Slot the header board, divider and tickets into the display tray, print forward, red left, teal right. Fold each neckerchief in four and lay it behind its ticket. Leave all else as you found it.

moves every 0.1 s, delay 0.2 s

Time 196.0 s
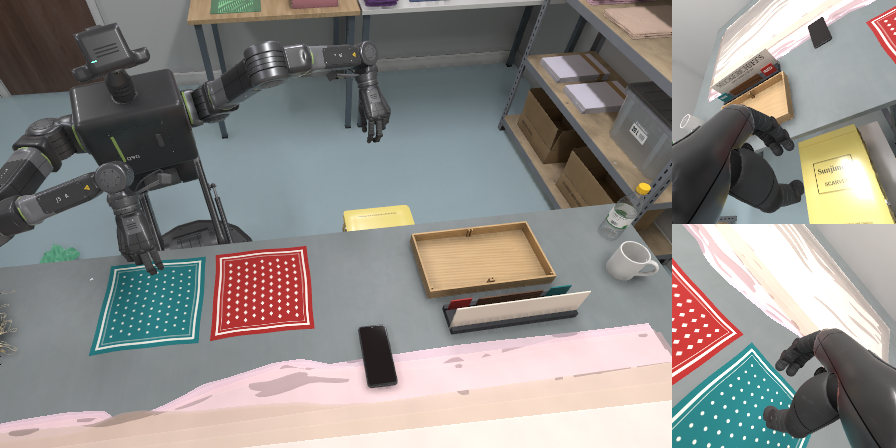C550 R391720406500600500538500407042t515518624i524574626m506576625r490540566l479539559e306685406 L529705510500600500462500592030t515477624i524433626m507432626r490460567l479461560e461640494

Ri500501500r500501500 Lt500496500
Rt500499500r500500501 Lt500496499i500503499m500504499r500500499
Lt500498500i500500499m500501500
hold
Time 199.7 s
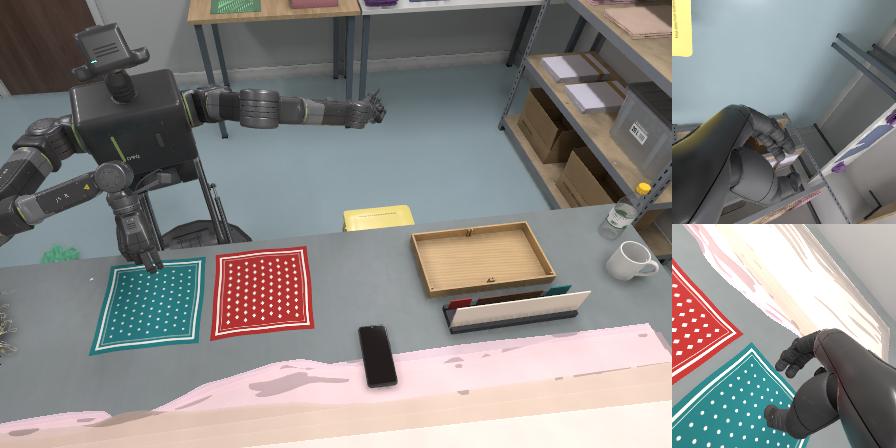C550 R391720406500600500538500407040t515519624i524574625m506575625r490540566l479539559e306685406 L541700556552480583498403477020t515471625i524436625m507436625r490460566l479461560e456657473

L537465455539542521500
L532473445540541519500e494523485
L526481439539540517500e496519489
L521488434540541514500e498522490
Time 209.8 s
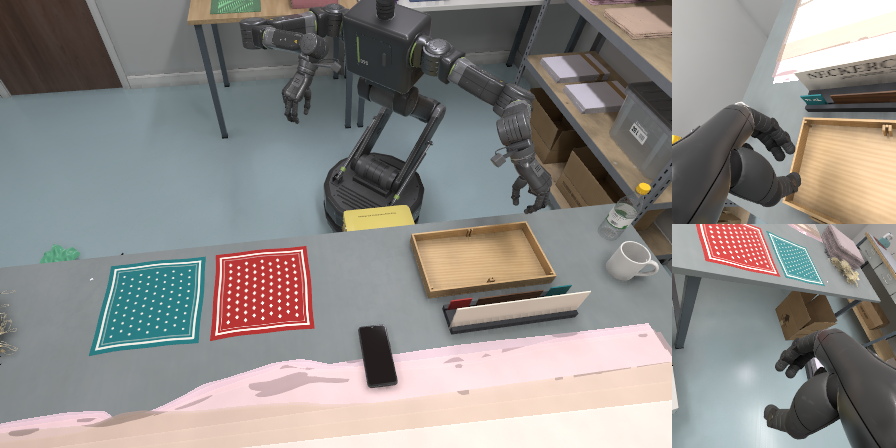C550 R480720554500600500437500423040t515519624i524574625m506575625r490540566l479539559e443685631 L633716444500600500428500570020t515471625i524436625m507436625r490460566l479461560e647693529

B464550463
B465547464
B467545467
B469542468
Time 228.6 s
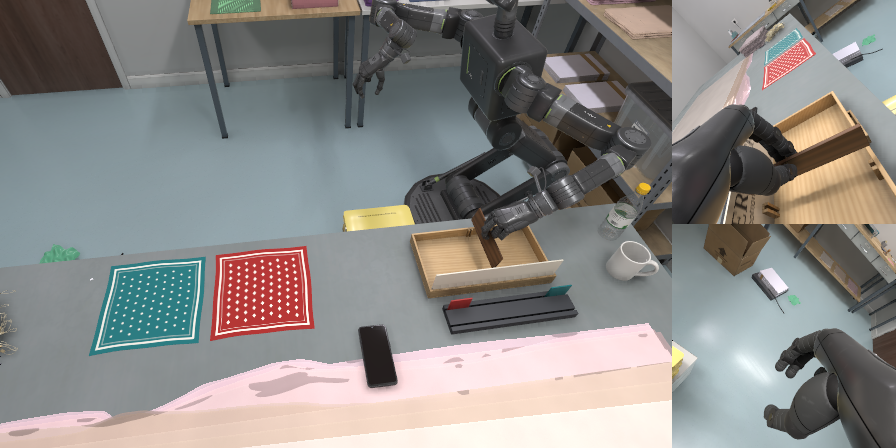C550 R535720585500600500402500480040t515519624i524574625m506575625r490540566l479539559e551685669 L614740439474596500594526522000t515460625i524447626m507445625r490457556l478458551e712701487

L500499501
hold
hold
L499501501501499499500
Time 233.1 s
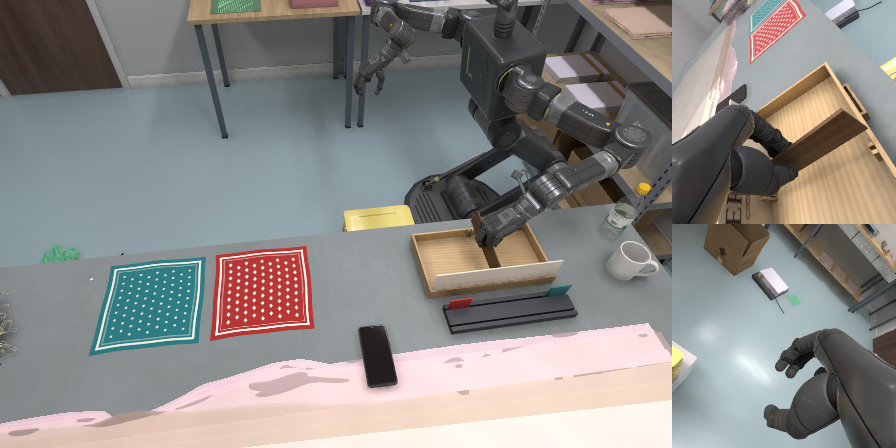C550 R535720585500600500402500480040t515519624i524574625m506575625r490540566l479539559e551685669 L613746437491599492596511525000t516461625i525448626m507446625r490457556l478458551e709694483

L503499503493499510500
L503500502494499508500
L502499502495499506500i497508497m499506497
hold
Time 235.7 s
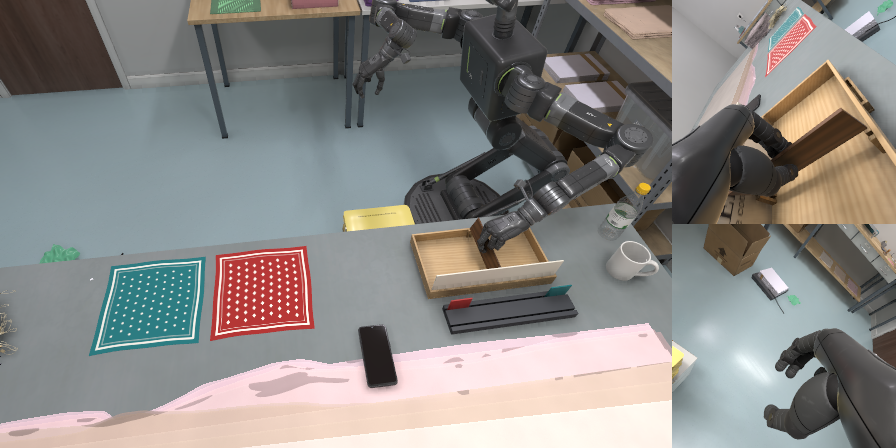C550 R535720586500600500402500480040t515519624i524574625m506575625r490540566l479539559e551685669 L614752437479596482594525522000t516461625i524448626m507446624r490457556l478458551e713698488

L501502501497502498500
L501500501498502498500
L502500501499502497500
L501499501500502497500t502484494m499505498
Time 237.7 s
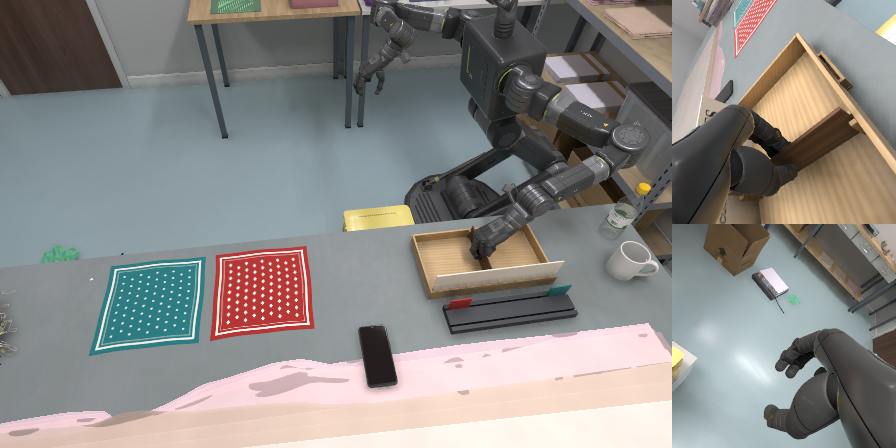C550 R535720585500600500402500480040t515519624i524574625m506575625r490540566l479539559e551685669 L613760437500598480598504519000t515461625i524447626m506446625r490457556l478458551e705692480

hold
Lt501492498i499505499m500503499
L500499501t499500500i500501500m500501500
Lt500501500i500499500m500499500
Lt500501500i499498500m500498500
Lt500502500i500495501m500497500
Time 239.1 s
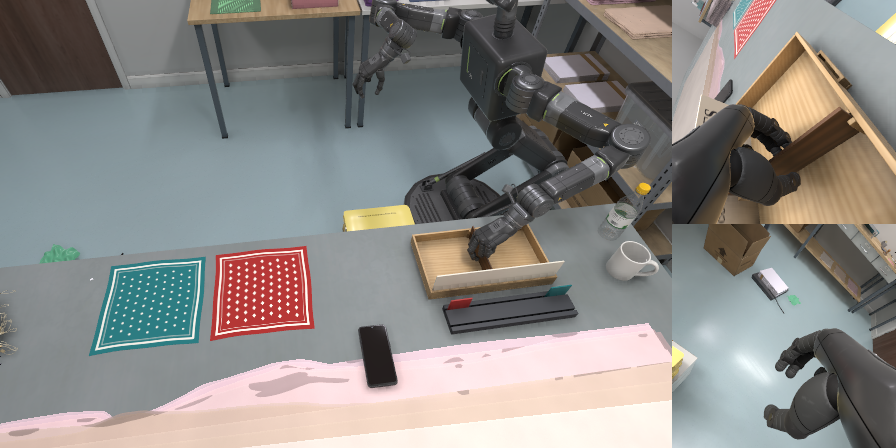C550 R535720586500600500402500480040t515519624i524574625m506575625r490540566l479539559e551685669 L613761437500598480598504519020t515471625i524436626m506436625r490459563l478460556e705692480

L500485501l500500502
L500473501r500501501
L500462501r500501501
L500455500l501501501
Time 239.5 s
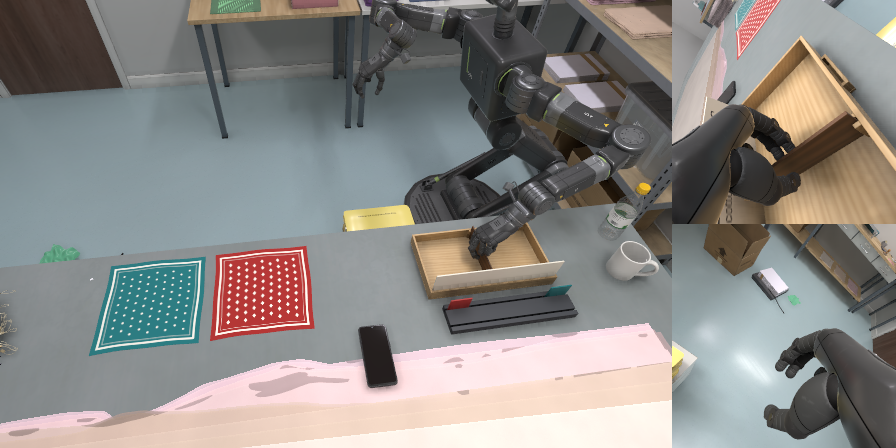C550 R535720585500600500402500480040t515519624i524574625m506575625r490540566l479539559e551685669 L613757437500598480598504519020t515471625i524436626m506436625r490459565l478460559e706693481

L499456499501498500500e500499500
L497461496501495501500e496500497
L494467492501491501500e494499495
L492475487501487501500
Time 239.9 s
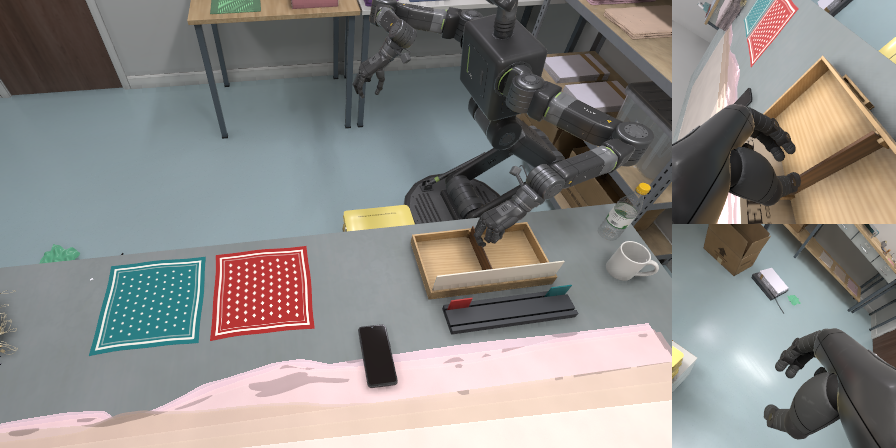C550 R535720586500600500402500480040t515519624i524574625m506575625r490540566l479539559e551685669 L613740436500598481598504520020t515471625i524436626m506436625r490460566l479461560e707692482

L489483483502482501500
L487489479502478502500
L486494476502475503500
L485497474502473503500
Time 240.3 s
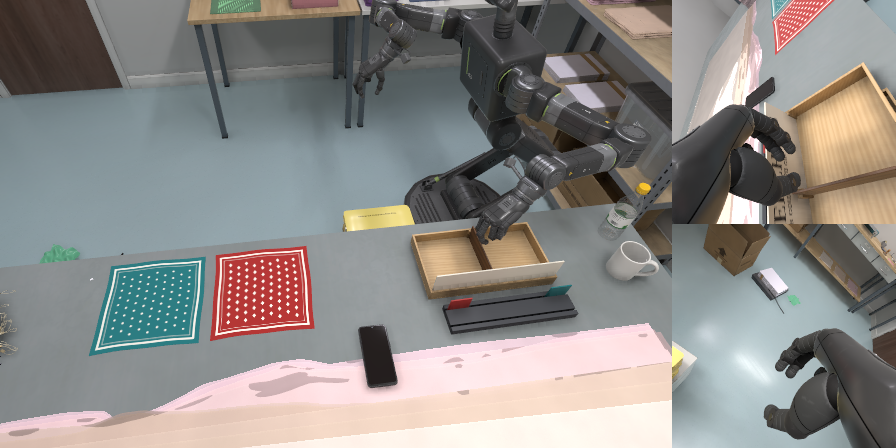C550 R535720586500600500402500480040t515519624i524574625m506575625r490540566l479539559e551686669 L609731430502599483591505540020t515471625i524436626m506436625r490460566l479461560e703690479

L484498473503472503500
L483499473503472503500
L484499473502472503500
L484499473502472502500
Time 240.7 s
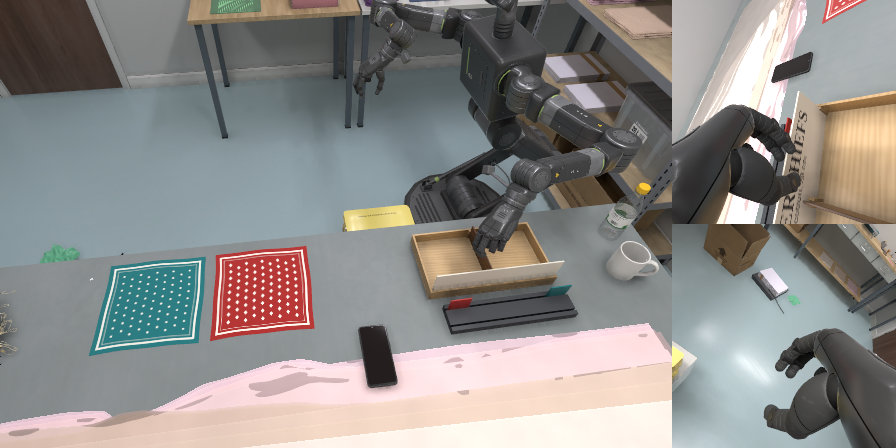C550 R535720585500600500402500480040t515519624i524574625m506575625r490540566l479539559e551686669 L602731418503599490567505574020t515471625i524436626m506436625r490460566l479461560e690689471

L485498473502472502500
L484498473502472503500
L485499473502471503500
L485499473502472502500
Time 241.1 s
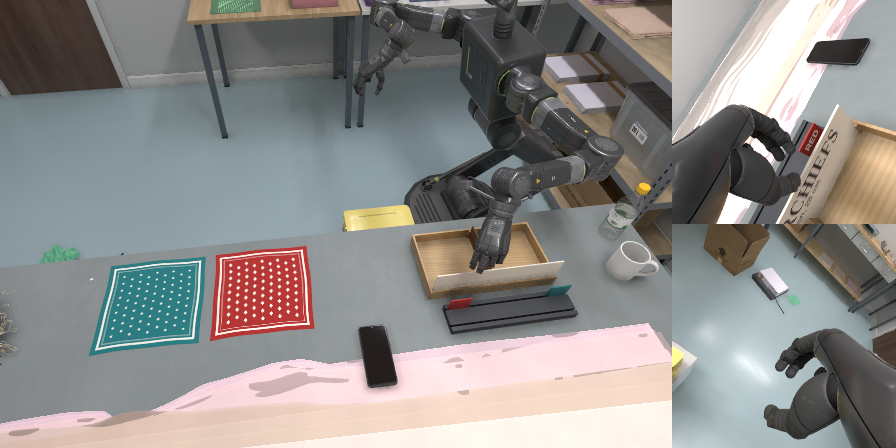C550 R535720585500600500402500480040t515519624i524574625m506575625r490540566l479539559e551686669 L597731408503600494537504593020t515471625i524436626m506436625r490460566l479461560e679690466

L485499473502472502500
L487504478502476502500
L492514485501483502500e469502498
L496521491500490501500
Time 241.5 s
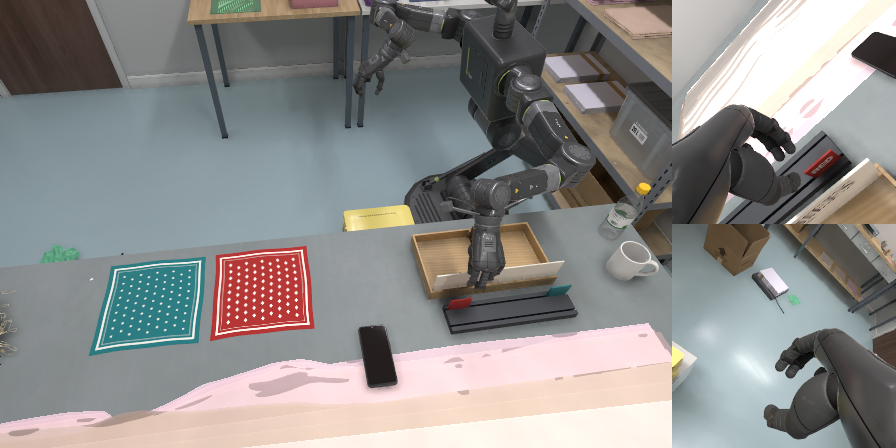C550 R535720585500600500402500480040t515519624i524574625m506575625r490540566l479539559e551686669 L589732396501600500495500600020t515471625i524436626m506436625r490460566l479461560e656694462

L499521496
L500516500
hold
L501500502
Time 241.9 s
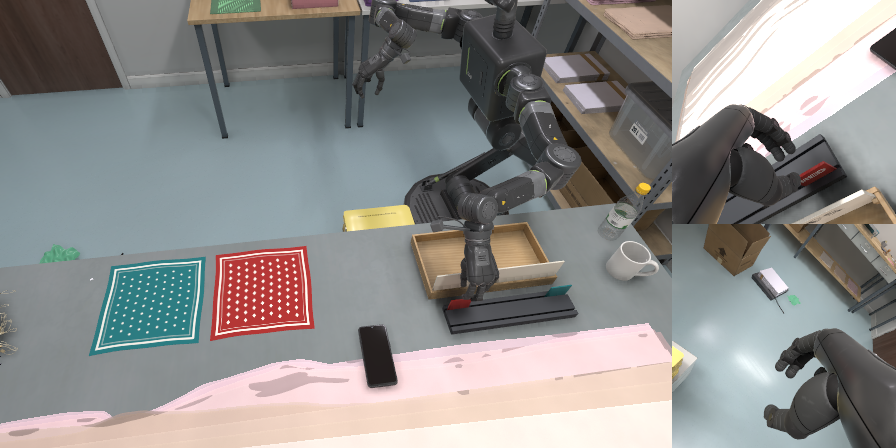C550 R535720585500600500402500480040t515519624i524574625m506575625r490540566l479539559e551685669 L588740394500600500486500599020t515471625i524436626m506436625r490460566l479461560e652695462

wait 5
L501498501
hold
hold
L502510501
L502522501499500500500
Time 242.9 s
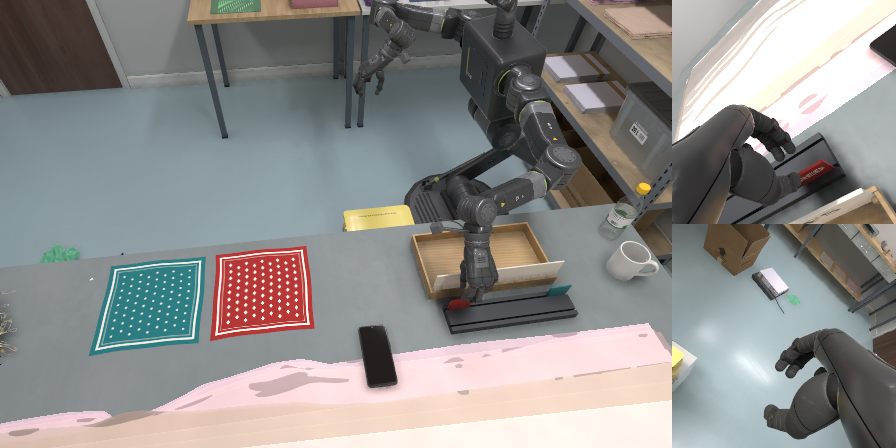C550 R535720586500600500402500480040t515519624i524574625m506575625r490540566l479539559e551685669 L588741394500600500487500599020t515471625i524436626m506436625r490460566l479461560e652695462

L502527502
L500522502t500495499i500503500m500503500
L500517501t500493499i500506500m500505500
L500514501m500505500
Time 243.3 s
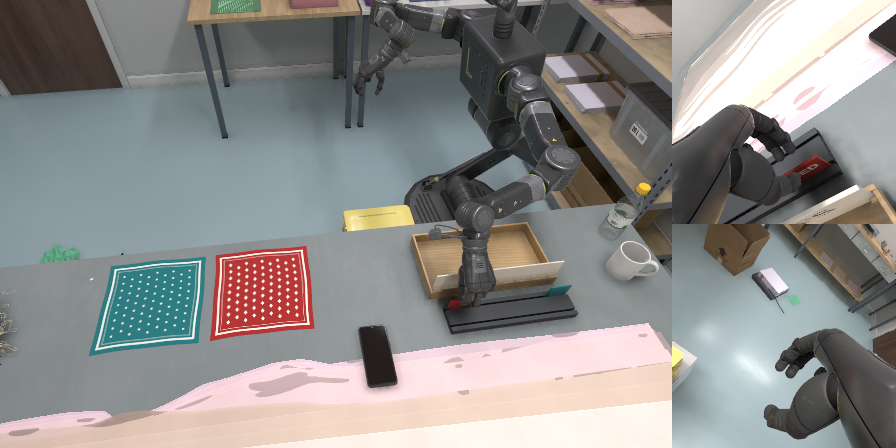C550 R535720585500600500402500480040t515519624i524574625m506575625r490540566l479539559e551685669 L589749394500600499487501599020t515471625i524436626m506436625r490460566l479461560e653696462

L501508501t500496500i500506500m500505500
Lt500497500i500506500m500505500
Lt500497500i500506500m500505500
Lt500496500i500506500m500505500
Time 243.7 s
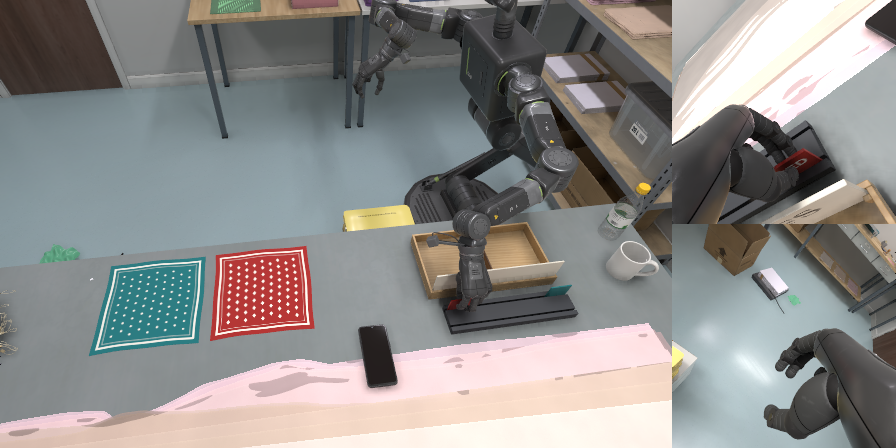C550 R535720585500600500402500480040t515519624i524574625m506575625r490540566l479539559e551685669 L588754394500600499487501599006t515464624i524443626m506443625r490460566l479461560e652697462

Lt500499500i499502500m500501500
L501492501t501494498i498504498m500502498r500500499l500500499
L501480501t502488496i498506497m500504497r500500497l500500497
L501477501t502484494i499505497m500505497l501500497
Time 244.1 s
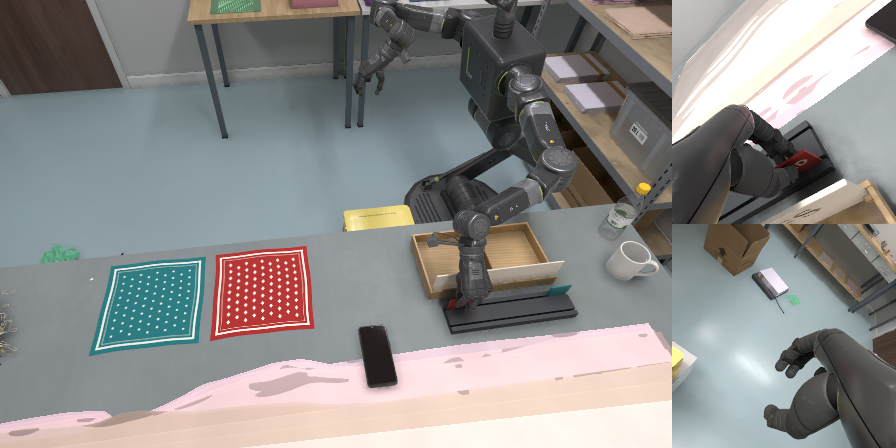C550 R535720586500600500402500480040t515519624i524574625m506575625r490540566l479539559e551685669 L589754394500600499487501599001t515463625i524448626m506446626r490460566l479461560e652697462

L501485502i499504497r500500497l501499497
L501495502t503483494i499504498m499507498r500500497l501499497
Li499507497r500500497
Lt502486496i498508497m499508497r500500497l500500498
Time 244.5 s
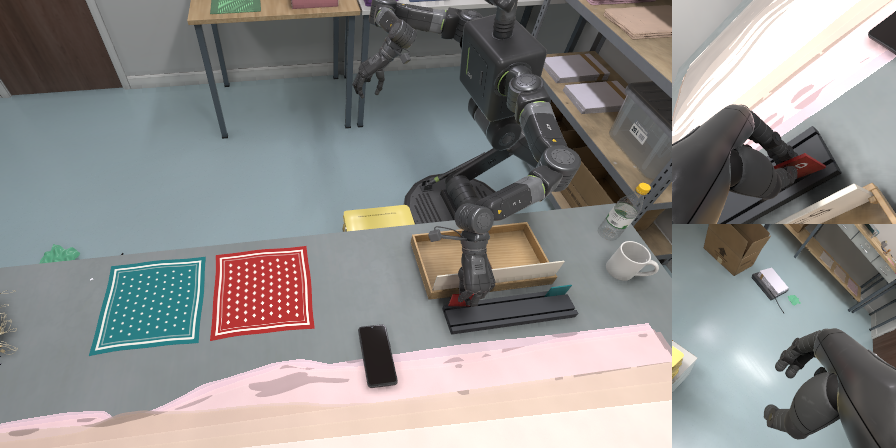C550 R535720586500600500402500480040t515519624i524574625m506575625r490540566l479539559e551685669 L589748394500600499487501599000t514462624i523448626m507446625r490460563l479461556e653696462

R501498501 L500498501
R501493501e500503497 L500493501t502486495r500499497l500500498e498497500
R502486501e502503495 L501485501e499493501
R502479502500500501500e505500495 L501477501499499501500e499488502
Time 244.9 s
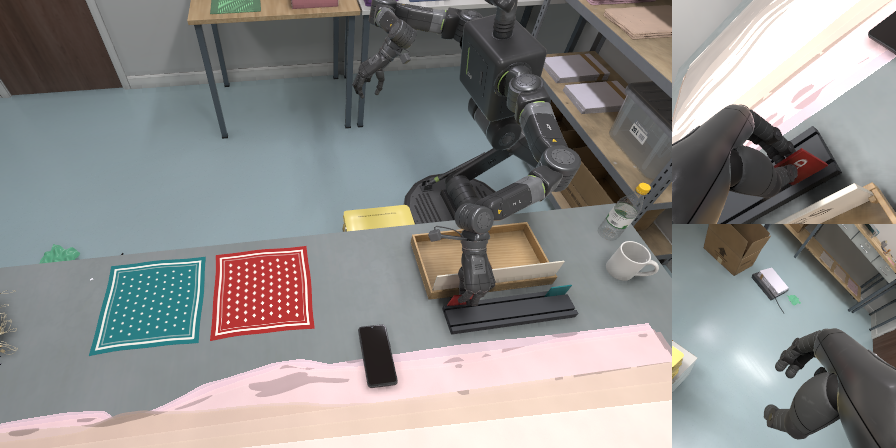C550 R535719585500600500402500480040t515519624i524574625m506575625r490540566l479539559e551686669 L589748394500600499487501599000t515461624i524447626m506447626r491460559l479460553e653696462

R502473502e507494494 L502472502r499499499l500499499e499485503
R501469501e507490493 L502469502e497483503
R501473501e507488494 L501472501e496484503
R500478501e507487496 L500477501r500498499l500499499e496484503
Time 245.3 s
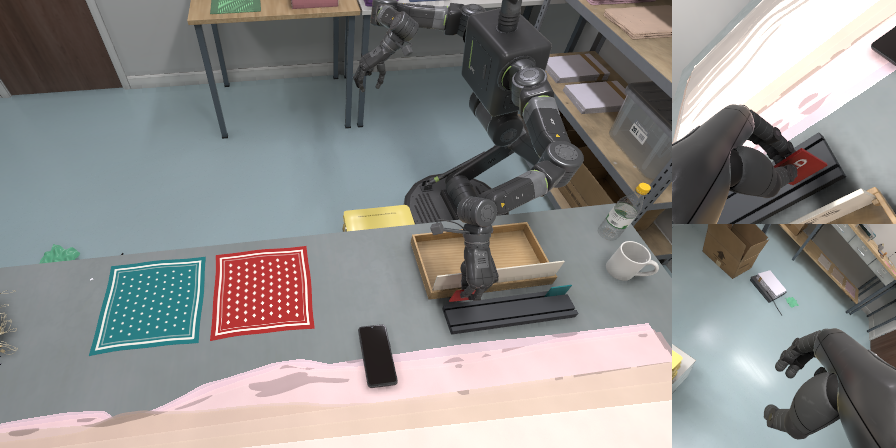C550 R536710586499600500402499480040t515519624i524574625m506575625r490540566l479539559e553684667 L589738394499600498486502599000t515461624i524447626m506447626r490459557l479460552e653690463

R500478501e507487496 L500478501e496484503
R500476501e507486496 L500475501e496483503
R501476501e506486495 L501475501e496483503
R501479501e506488496 L501478502e496484503
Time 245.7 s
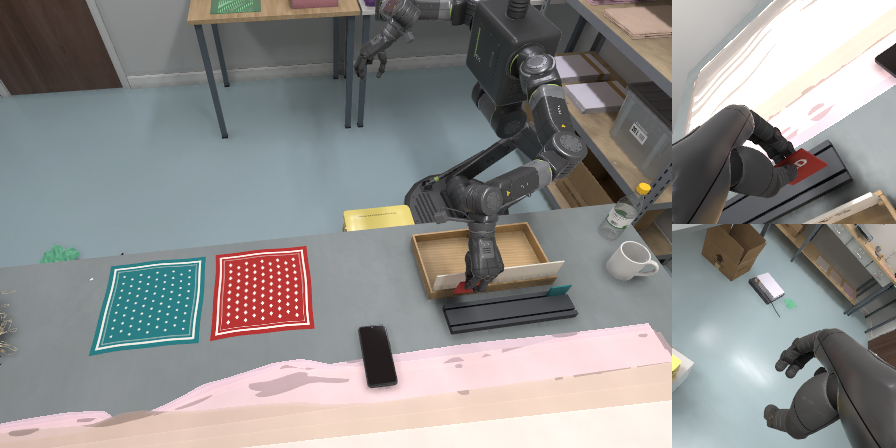C550 R536702586500600500402500480040t515519624i524574625m506575625r490540566l479539559e555680666 L589730394499600498486501599000t515461624i524447626m506447626r490457556l478458551e652685464

R500479501e506489495 L500478501e495485504
R500479501e506490494 L500478502e494486504
R500483501e506493494 L501482501500500499500e494487505
R500489501e505500493 L501488502e494493504
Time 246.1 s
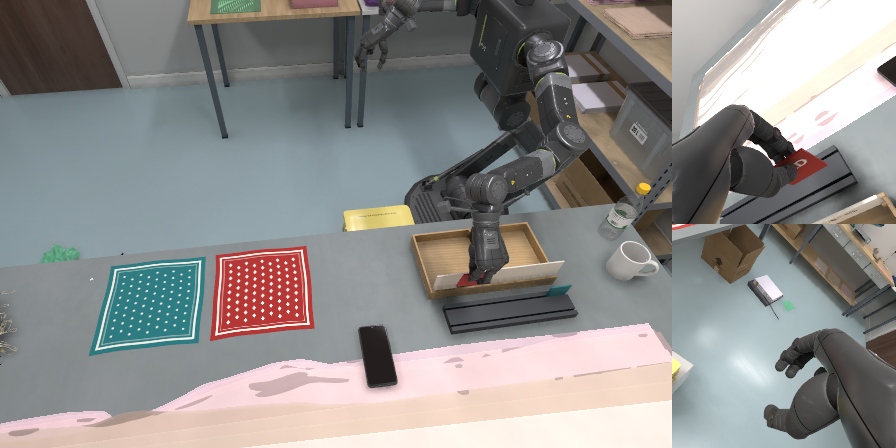C550 R535691585499600500402500480040t515519624i524574625m506575625r490540566l479539559e559674664 L589720394499600498486501599000t515461624i524447626m506447626r490457556l478458551e650677466

R500496502500500499500e503506494 L501495501e495500503
Re501507495
hold
hold
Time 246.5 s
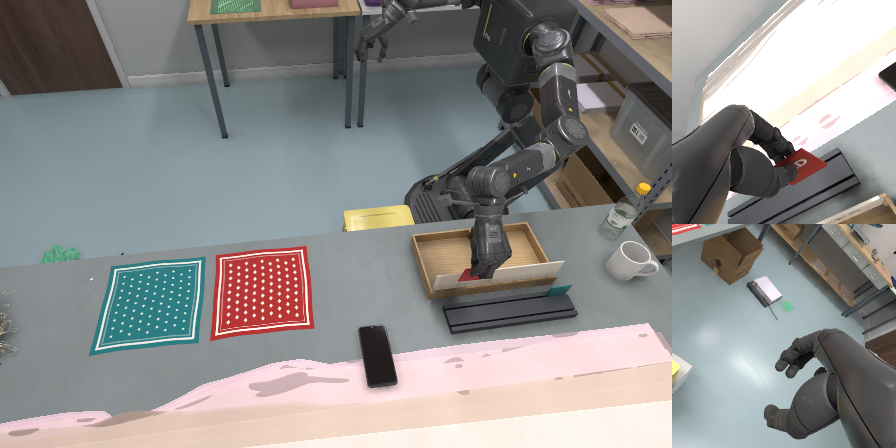C550 R535688586501600500402501480040t515519624i524574625m506575625r490540566l479539559e560675662 L589717394500600499486501599000t515461624i524447626m506447626r490457556l478458551e649676467

hold
L507499511
L513500522499501502500
L522502535498501503500
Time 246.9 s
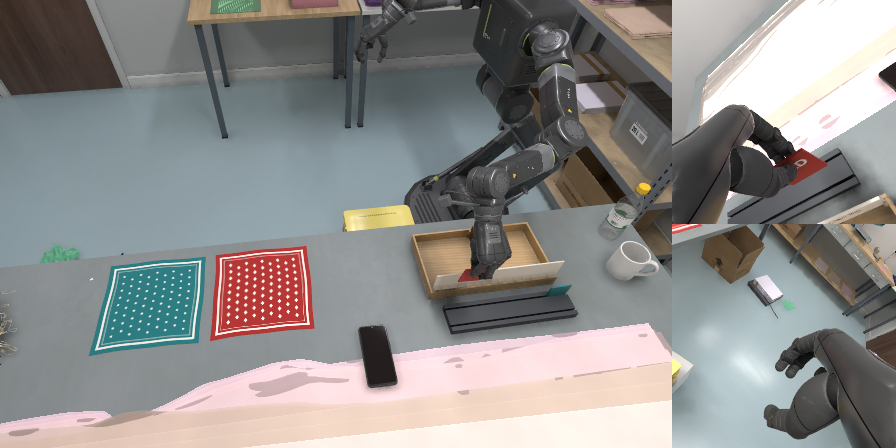C550 R535688586501600500402501480040t515519624i524574625m506575625r490540566l479539559e560675662 L589717394500600499486501599000t515461624i524447626m506447626r490457556l478458551e650676467

R502498501 L527502545498501503500
L530504552498501503500
L530505553499501503500
L530506553500501503500
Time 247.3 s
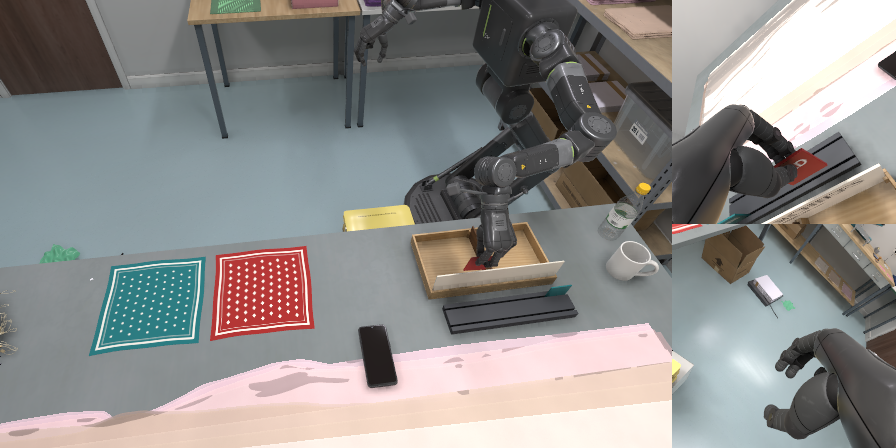C550 R535688585501600500402501480040t515519624i524574625m506575625r490540566l479539559e560675662 L596718405497600496487504599000t515461624i524447626m506447626r490457556l478458551e667670465

L530506553500500503500
L531506553499500503500e521457512
L531506552499501503500
L531506551499501503500
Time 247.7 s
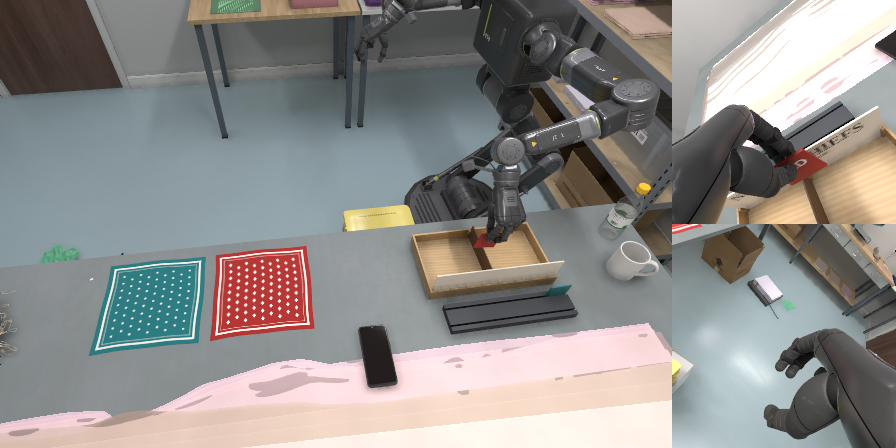C550 R535688586501600500402501480040t515519624i524574625m506575625r490540566l479539559e560675662 L609721429492599493488506599000t515461624i524447626m506447626r490457556l478458551e683643468

L531506551499501503500t501486495i499508497m500508495
L530507551499500503500
L528509548499500502500
L523515541499501502500
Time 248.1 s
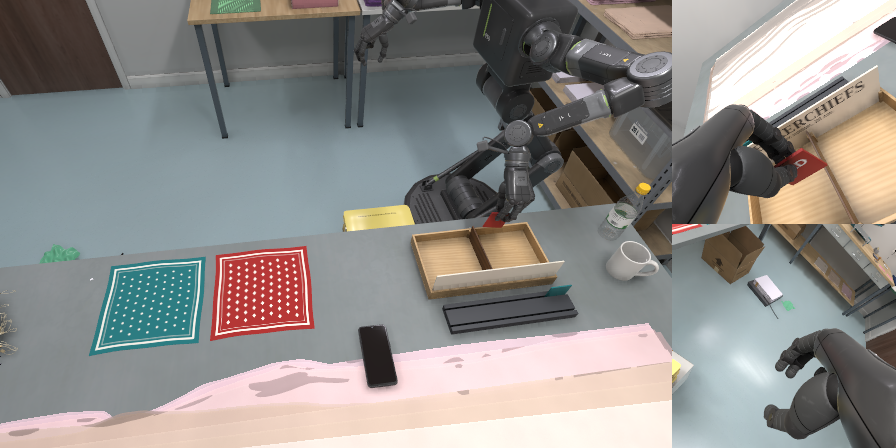C550 R535688585501600500402501480040t515519624i524574625m506575625r490540566l479539559e560675662 L622724449488599490489509599000t515461624i524447626m507447625r490457556l478458551e689632473

L519521533
L514530524
L509535517
L505531511
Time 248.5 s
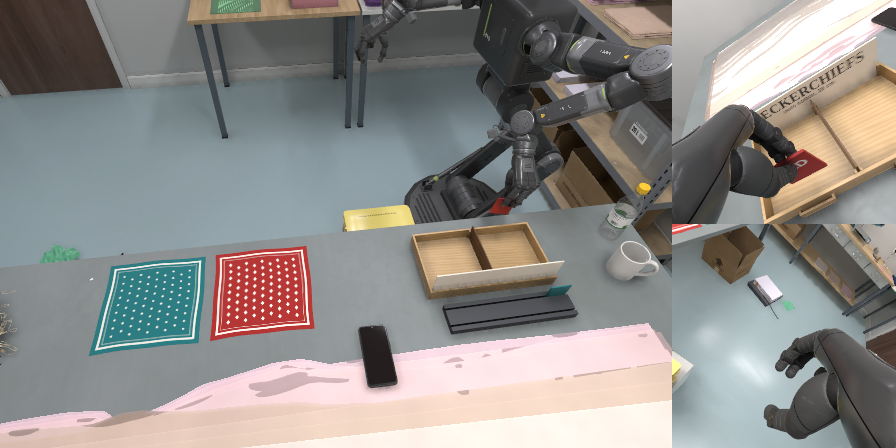C550 R536688586500600500402501480040t515519624i524574625m506575625r490540566l479539559e560675662 L630729463485598489489510599000t515461624i525448626m507447625r490457556l478458551e689633473

L503523508
L502511504
hold
L501499501
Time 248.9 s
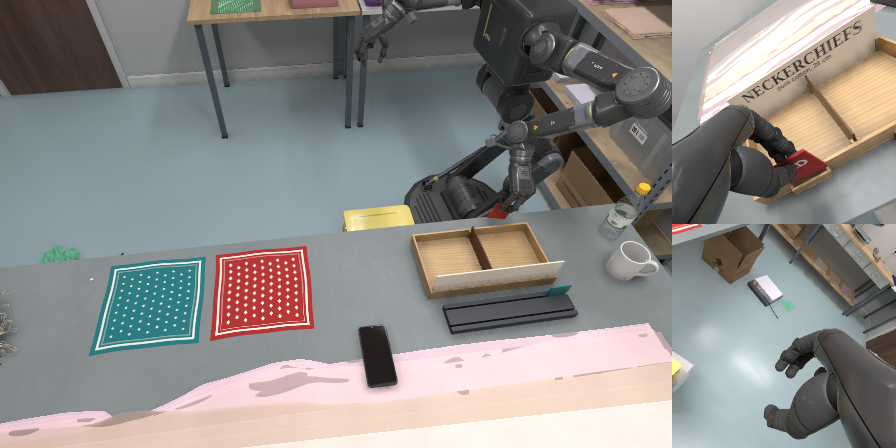C550 R535688585500600501402501480040t515519624i524574625m506575625r490540566l479539559e560675662 L633743468485598489489509599000t515461624i525448626m507447625r490457556l478458551e684644468

hold
L500499501
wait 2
L498499501t502486495
hold
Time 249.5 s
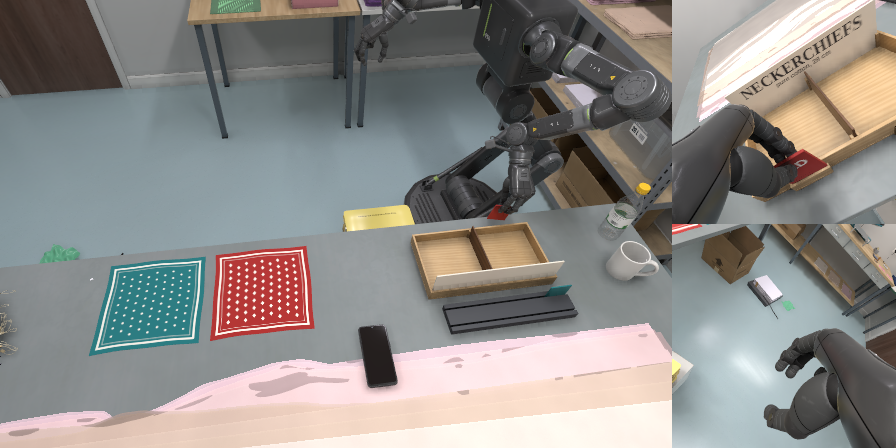C550 R535688585500600500402501480040t515519624i524574625m506575625r490540566l479539559e560675662 L633743468485598489489509599000t515461624i525448626m507447625r490457556l478458551e684644468

hold
hold
L502508500496500499500
L503516499493499498500
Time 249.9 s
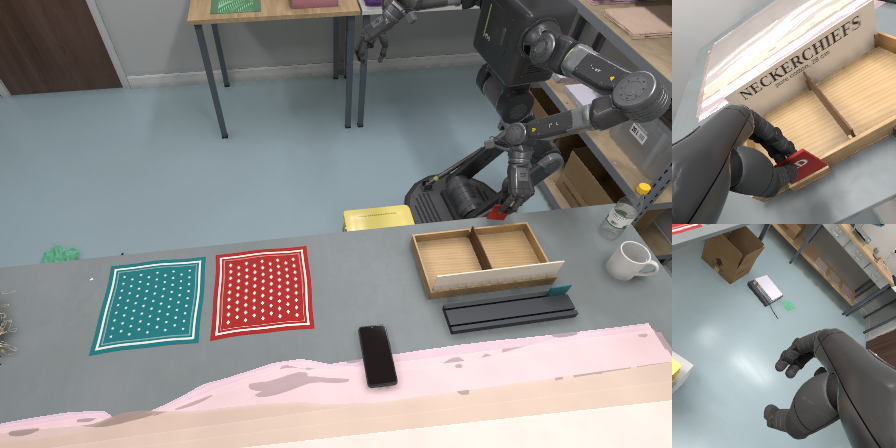C550 R535688585500600500402501480040t515519624i524574625m506575625r490540566l479539559e560675662 L633743468485598489489509599000t515461624i525448626m507447625r490457556l478458551e684645468

L503515497495499498500
L501507494
L501504495499499499500
L500505499500498500500
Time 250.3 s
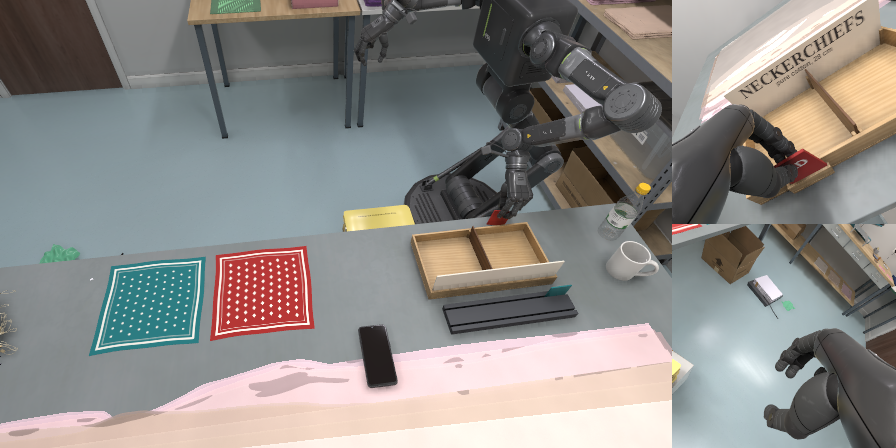C550 R535688585500600501402501480040t515519624i524574625m506575625r490540566l479539559e560675662 L634749466487598483489516598000t515461624i525448626m507447625r490457556l478458551e681651467

L500504500500496499500
L501501499501494498500
L501500499501493498500
L501500500502494497500
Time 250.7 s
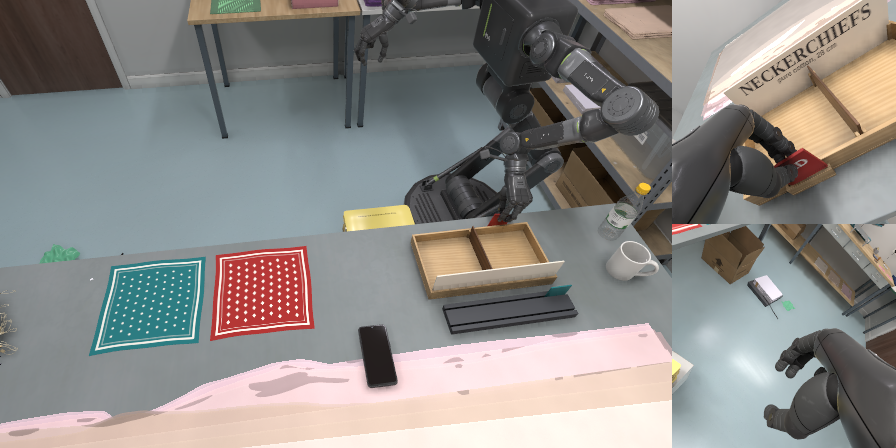C550 R535688586500600500402501480040t515519624i524574625m506575625r490540566l479539559e560675662 L634750465490598483484516597000t515461624i525448626m507447625r490457556l478458551e681654466

L499500499503496495500
L497501498504499493500
L495502498505500493500
L495503499505501493500t503486495
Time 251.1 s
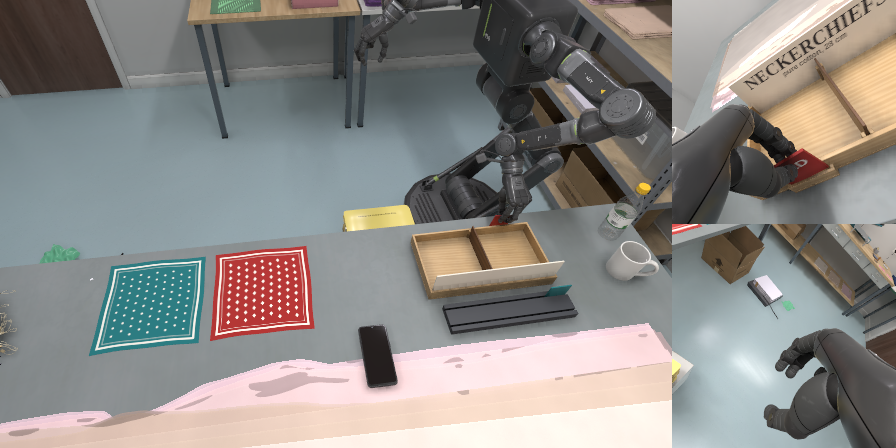C550 R535688586500600500402501480040t515519624i524574625m506575625r490540566l479539559e560675662 L634751465497599486479513597000t515461624i525448626m507447625r490457556l478458551e680655466

L496503499505502495500
L498504500504503498500
L500506500
L500507501501501501500
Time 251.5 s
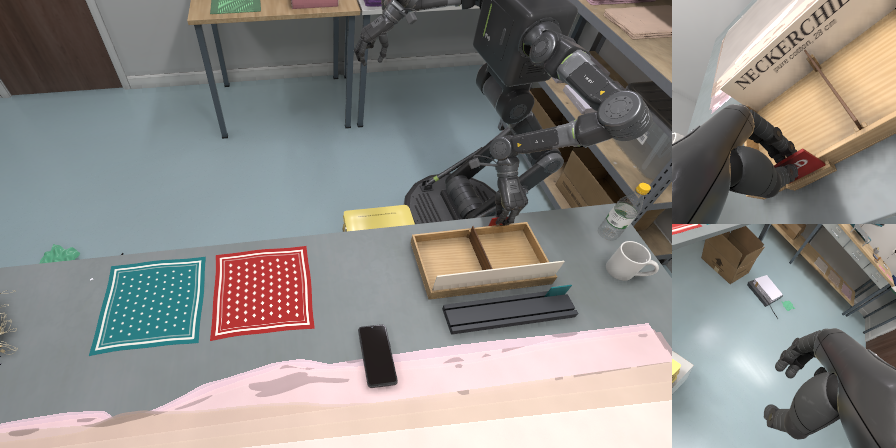C550 R535688585500600500402501480040t515519624i524574625m506575625r490540566l479539559e560675662 L633753464504600493482507598000t515461624i525448626m507447625r490457556l478458551e680656466

hold
hold
hold
Lt502489496i498505498m499506497
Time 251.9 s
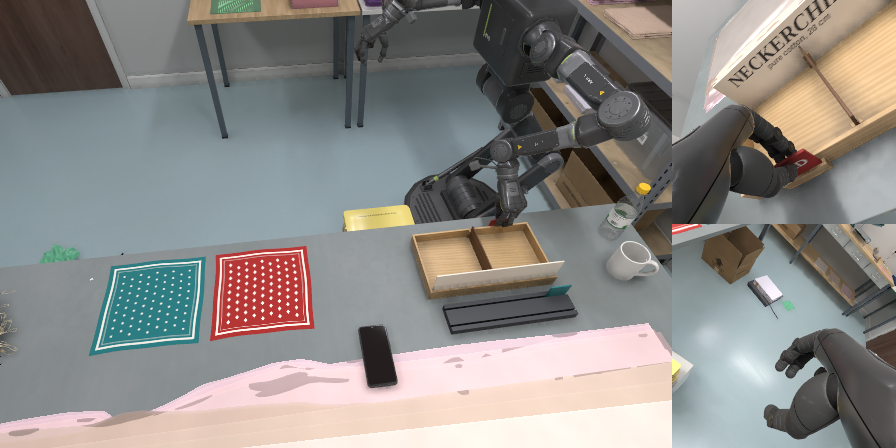C550 R536688586500600500402501480040t515519624i524574625m506575625r490540566l479539559e560675662 L633755464503600494483506598000t515461624i525448626m507447625r490457556l478458551e679657466

Lt501496499i499502499m500502499
Lt500501500i500499500m500499500
Lt500501500i500499500m500499500
Lt500502500i500498500m500498500
Lt500502500i500498500m500498500
Lt500505500i500493500m500495500r500501501l500501501
Lt500507500i500490500m500492500r500501502
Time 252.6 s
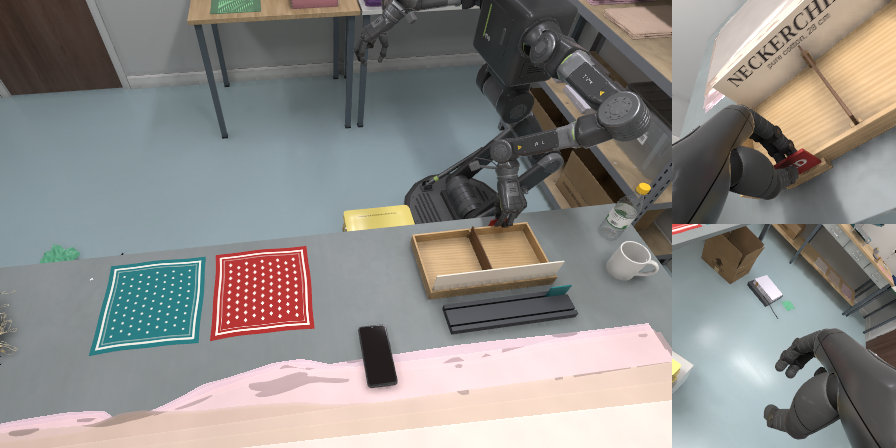C550 R535688585500600500402501480040t515519624i524574625m506575625r490540566l479539559e560675662 L633755464503600494483506598003t515464624i525446626m507445625r490457556l478458551e679657466

Lt500505500i499492500r500502506l500501504
Lr500501504
Lm499498501r500501507l501501506
Lm499499500l501501504
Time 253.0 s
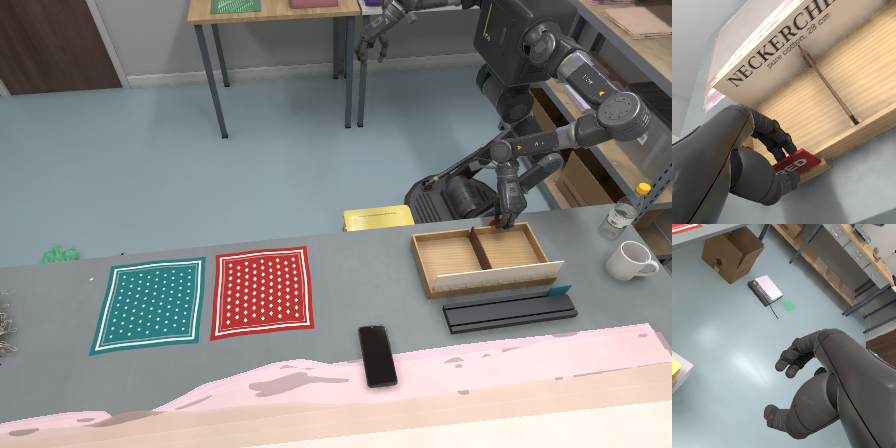C550 R535688585500600500402501480040t515519624i524574625m506575625r490540566l479539559e560675662 L633755464503600494483506598018t515470624i524437626m507437625r490458559l478460552e679657466

L500497501r500501503l501501504
L500489501r500500501
L500479500r500500501
L500466500
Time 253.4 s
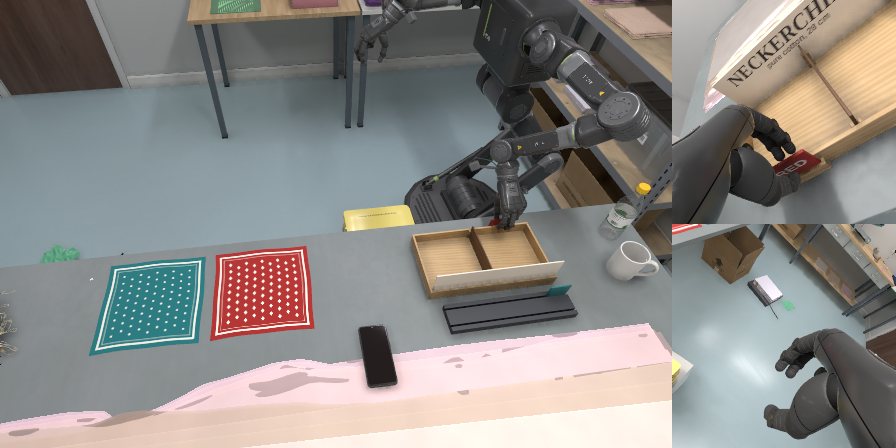C550 R535688585500600500402501480040t515519624i524574625m506575625r490540566l479539559e560675662 L633755464503600494483506598020t515470624i524435626m506436625r490460565l479461559e680656466

L501457499
L503456494
L507463486
L512473475501500500500
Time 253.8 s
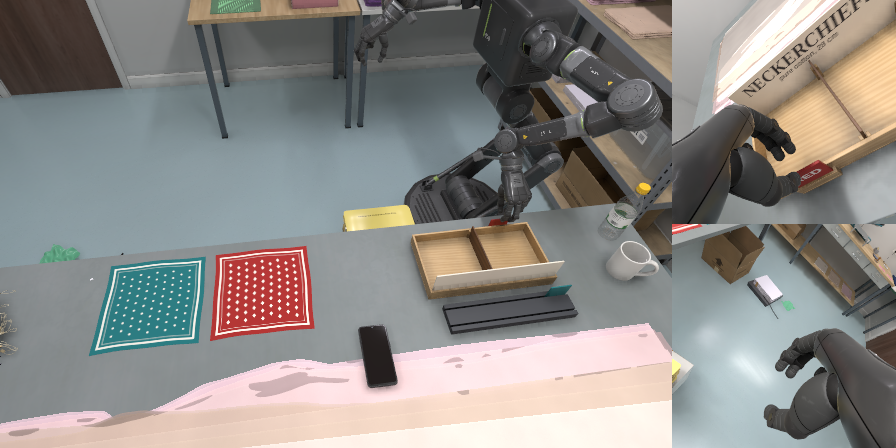C550 R535688585500600500402501480040t515519624i524574625m506575625r490540566l479539559e560675662 L633741464503600494483506598020t515471624i524435626m506436625r490460566l479461560e685644469

L516481465501501500500
L520490455501501500500
L523495450502501501500
L525498447
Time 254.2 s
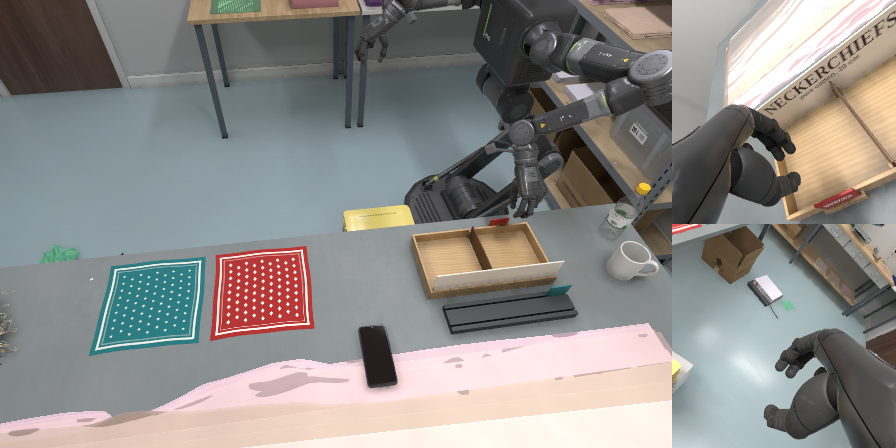C550 R536688586500600500402501480040t515519624i524574625m506575625r490540566l479539559e560675662 L638731452503600495484505599020t515471624i524435626m506436625r490460566l479461560e691630475

L525498446501501501500
L524499447501501501500
L524498446501501501500
L524498447501501501500
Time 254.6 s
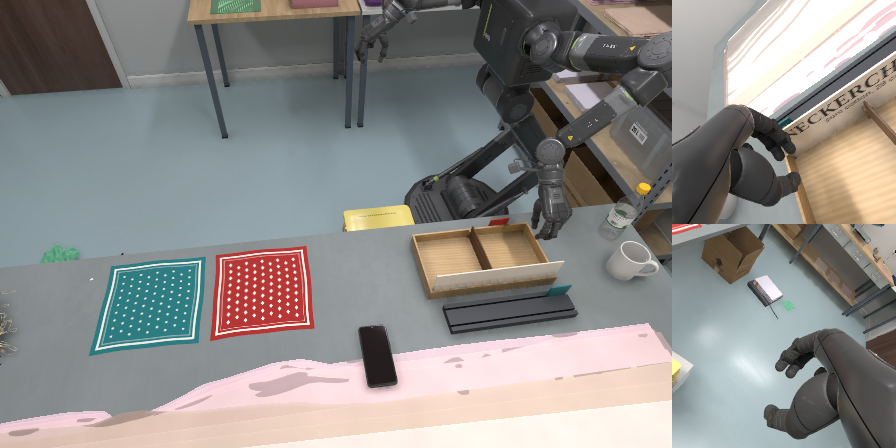C550 R536688585500600500402501480040t515519624i524574625m506575625r490540566l479539559e560675662 L647731431501600498485502599020t515471624i524435626m506436625r490460566l479461560e693626478

L524500448
L519508458500501500500
L513518472500501500500
L506523487
